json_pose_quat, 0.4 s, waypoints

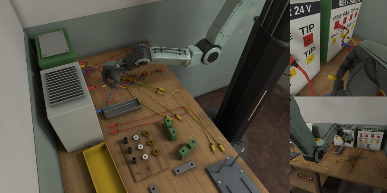R 721 67 108, 38 21 -90, 48 -88 0, 0, tips 22 42 129, 25 66 132, 9 54 76, -13 51 68. Base. Camera 647 813 827, -10 -66 -74, -99 15 -1
{"arm": {"position": [0.721, 0.067, 0.108], "rotation": [0.054, -0.945, -0.244, -0.213], "gripper": 0.000, "thumb": [0.022, 0.042, 0.129], "index": [0.025, 0.066, 0.132], "middle": [0.009, 0.054, 0.076], "ring": [-0.013, 0.051, 0.068]}, "base": [0.000, 0.000, 0.000]}

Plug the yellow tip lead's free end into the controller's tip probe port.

{"arm": {"position": [0.741, 0.066, 0.123], "rotation": [0.028, -0.968, -0.135, -0.211], "thumb": [0.024, 0.057, 0.121], "index": [0.028, 0.052, 0.123], "middle": [0.009, 0.053, 0.076], "ring": [-0.013, 0.050, 0.068]}}
